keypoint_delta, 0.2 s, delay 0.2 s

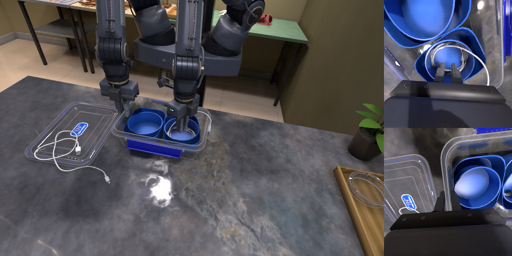R -201 479 594, 1 100 0, 98 -1 -19, 14. L 7 496 552, -1 100 -1, 61 1 80, 16. Base. Camera 560, 6 67 74, 100 -8 0

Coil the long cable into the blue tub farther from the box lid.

R500501500514499497487500502 L510433503500500502503500500 B500500500
